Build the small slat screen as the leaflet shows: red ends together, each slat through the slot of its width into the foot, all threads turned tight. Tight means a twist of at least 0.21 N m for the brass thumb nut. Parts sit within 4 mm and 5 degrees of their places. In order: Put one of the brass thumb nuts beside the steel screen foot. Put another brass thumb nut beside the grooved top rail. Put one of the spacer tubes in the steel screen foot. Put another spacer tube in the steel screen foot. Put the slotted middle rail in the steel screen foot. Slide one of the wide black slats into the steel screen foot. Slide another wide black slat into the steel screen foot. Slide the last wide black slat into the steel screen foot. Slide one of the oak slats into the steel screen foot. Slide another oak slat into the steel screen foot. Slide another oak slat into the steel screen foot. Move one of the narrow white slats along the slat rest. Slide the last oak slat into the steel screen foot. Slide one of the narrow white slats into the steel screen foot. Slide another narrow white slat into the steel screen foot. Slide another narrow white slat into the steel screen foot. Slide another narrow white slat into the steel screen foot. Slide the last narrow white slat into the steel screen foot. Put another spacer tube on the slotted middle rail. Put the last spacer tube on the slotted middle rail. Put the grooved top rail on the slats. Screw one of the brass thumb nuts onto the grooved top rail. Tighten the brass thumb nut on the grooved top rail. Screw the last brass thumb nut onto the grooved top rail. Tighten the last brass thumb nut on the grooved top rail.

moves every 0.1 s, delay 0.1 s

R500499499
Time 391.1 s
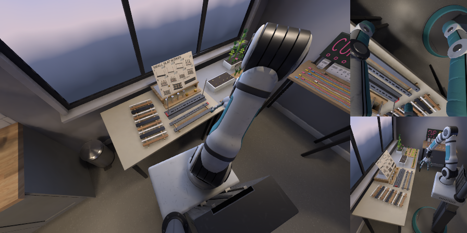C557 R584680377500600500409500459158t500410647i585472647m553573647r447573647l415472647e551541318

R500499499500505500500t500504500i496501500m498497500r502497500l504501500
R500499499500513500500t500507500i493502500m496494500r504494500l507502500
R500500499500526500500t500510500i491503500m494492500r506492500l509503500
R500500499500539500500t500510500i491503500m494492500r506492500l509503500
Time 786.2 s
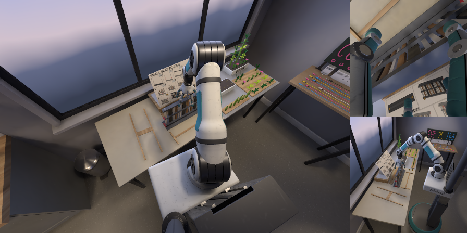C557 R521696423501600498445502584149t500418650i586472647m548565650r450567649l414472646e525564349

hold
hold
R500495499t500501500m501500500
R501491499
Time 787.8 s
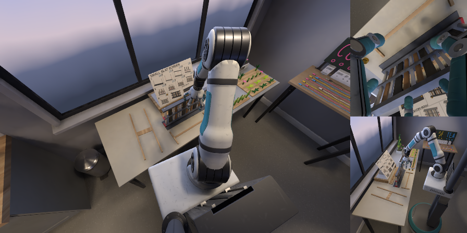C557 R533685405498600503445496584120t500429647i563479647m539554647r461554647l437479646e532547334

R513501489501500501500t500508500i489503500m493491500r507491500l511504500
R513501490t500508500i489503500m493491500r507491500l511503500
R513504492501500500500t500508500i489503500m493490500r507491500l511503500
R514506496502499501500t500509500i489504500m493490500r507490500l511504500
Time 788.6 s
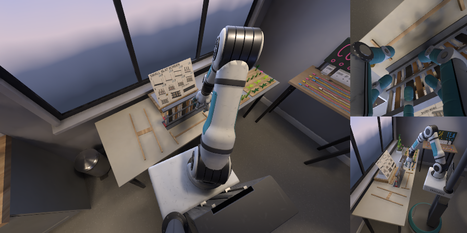C557 R545689399494600507445491583065t500453647i535488647m521530647r478531647l465489646e538547332

Rt500510500i489504500m493490500r507491500l511504500
Rt500510500i488504500m493490500r507490500l511504500
Rt500511500i488503500m493490500r507490499l511503500
Rt500511500i488503499m493490499r507490499l512503500
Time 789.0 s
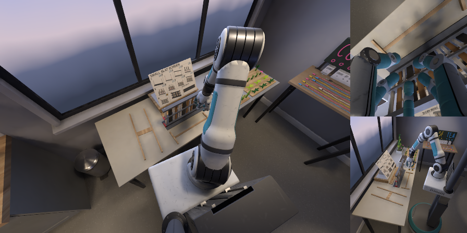C557 R546690399494600507445491583038t500466647i522493647m514519647r486520648l478493647e539547332

R501500499t500511500i494502499m496495499r504494499l506502499
R506503500501500500500t500511499i495502499m497496499r503495499l505502499
R511507501t500511500r502497500
R513510502501500501500t500502499i495502498m497496498r503496498l505502498
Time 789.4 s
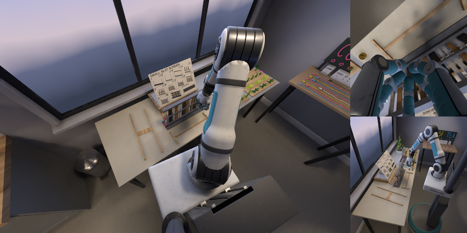C557 R547690399494600508445491583015t500481647i512496647m508511647r492511647l487496647e540547333

R514511504502500501500t500507495i486505492m491487492r509487492l515505492
R515512505t500502500i500501500m500499500r500499500l501500500
R515511505502500501500t500502500i497502498m498497498r503497498l503502498
R515512505m498498498r502497498l502502499
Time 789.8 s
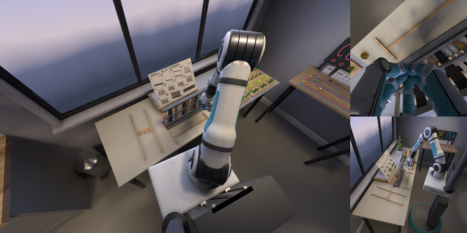C557 R552695401493599509445489583006t500486645i508496645m506508646r494508646l492496645e543551336

R515513506t500501500i501500500m500501500r500501500l499500500
R515513506502500500500t500500501i500501500m500499500r501499500l500501500
R515512506502500501500t500503499i497502498m497496498r503496497l503502498
R514511505t500506497i492503496m494492495r506492495l508503496
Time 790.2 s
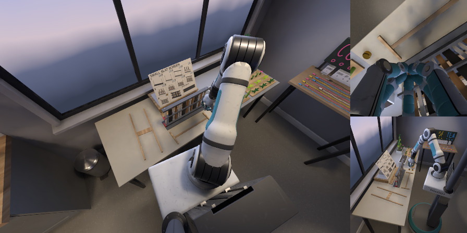C557 R560702404492599511445486582010t500485647i510496646m507510647r493510647l490496646e548556340

R512511506501500500500t500502500i501500501m499500500r500499500l499500501
R513512506502500501500t500502499i499501499m498498498r502497498l502501499
R514512506502500501500t500503498i497502498m497496497r503496497l503502498
R515512506t500502500i501500500m500499500r500500499l499500500
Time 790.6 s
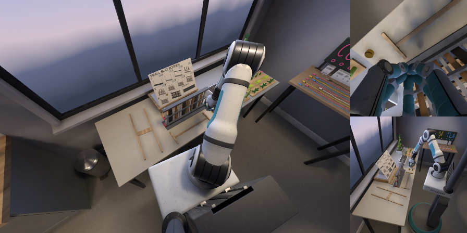C557 R566707407491599513445484582008t500486647i510496646m507509647r493509647l490496646e552562344

R515513506502500500500
R514513506502500501500t500502500
R514513506502500501500m499499499r501499500
R515513506m499499499
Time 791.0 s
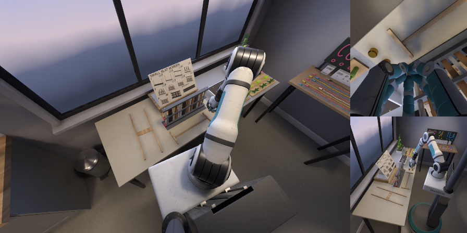C557 R572713411489598515445482582009t500487647i511496646m507510647r493510647l489496647e557568347

R514512506501500501500
R513511506502499501500
R513510505
R513511505501500500500
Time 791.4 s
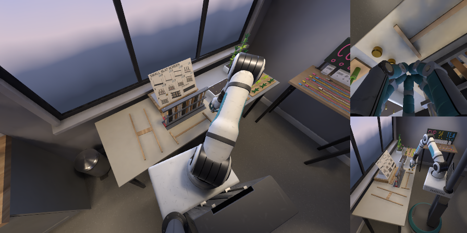C557 R578719414488598517445479581009t500487647i511496646m507510647r493510647l489496647e562575350

R513512506502500500500
R514513506502500501500
R514513506
R514512507501500501500
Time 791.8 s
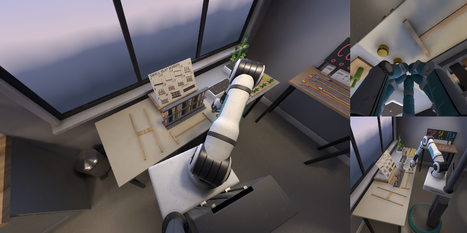C557 R585725417487597519445477580009t500487647i511496646m507510647r493510647l489496647e566582351

R515512507502500500500
R515512506502500500500
R513512505502500501500
R510511504
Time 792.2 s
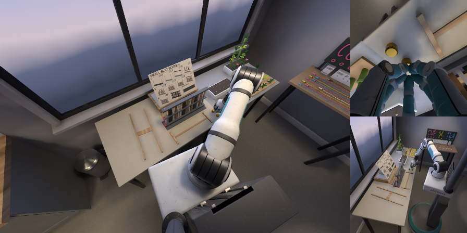C557 R591731421486597520445475580009t500487647i511496646m507510647r493510647l489496647e570590353

R508509503501500500500
R504507502501500500500
R502508500
R502508500501500500500
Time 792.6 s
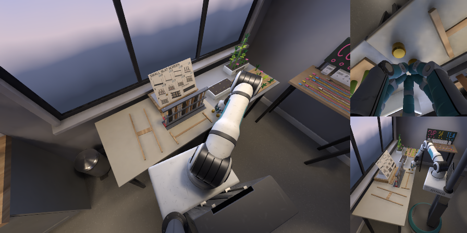C557 R595736423485596522445474580009t500487647i511496646m507510647r493510647l489496647e572597353

R502507500
R501503500501500500500
hold
R499499498
